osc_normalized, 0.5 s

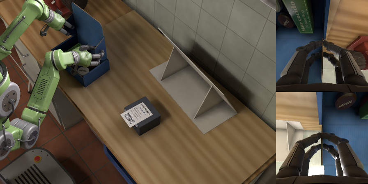R 571 -68 152, 84 3 -54, -4 100 -1, 0, tips 18 -6 146, 18 6 146, -18 6 146, -18 -6 146. L 570 153 156, 54 0 -84, 0 100 0, 0, tips 19 7 146, 18 -5 146, -18 -5 146, -18 7 146. Base. Camera -13 -926 1298, 40 42 -82, 72 -70 0

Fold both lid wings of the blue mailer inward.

[-0.118, 0.002, -0.098, 0.014, -0.480, -0.050, 1.00, 0.000, 0.000, 0.000, 0.000, 0.000, 0.000, 0.000, 0.000, 0.000, 0.000, 0.000, 0.000, -0.124, -0.005, -0.104, -0.006, -0.480, 0.048, 1.00, 0.000, 0.000, 0.000, 0.000, 0.000, 0.000, 0.000, 0.000, 0.000, 0.000, 0.000, 0.000, 0.000, 0.000, 0.000]
